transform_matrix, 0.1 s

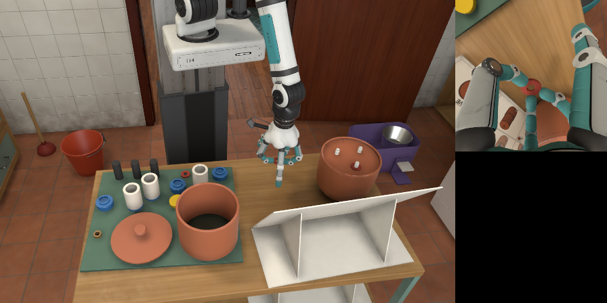R 504 147 121, 0 -1 -100, 4 100 -1, 26, tips 0 -21 132, 89 -29 145, 13 17 132, -12 17 132, -89 -29 145. Base. Camera 1265 -246 922, -71 21 -67, 28 96 1
matrix: -0.999 0.042 0.002 0.504 0.042 0.999 -0.010 0.147 -0.002 -0.010 -1.000 0.121; gripper: 0.026; thumb: 0.000 -0.021 0.132; index: 0.089 -0.029 0.145; middle: 0.013 0.017 0.132; ring: -0.012 0.017 0.132; little: -0.089 -0.029 0.145
base: 0.000 0.000 0.000

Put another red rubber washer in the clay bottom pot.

matrix: -0.992 0.128 0.007 0.512 0.128 0.992 -0.005 0.196 -0.008 -0.004 -1.000 0.137; gripper: 0.011; thumb: 0.000 -0.017 0.130; middle: 0.011 0.015 0.131; ring: -0.011 0.015 0.131
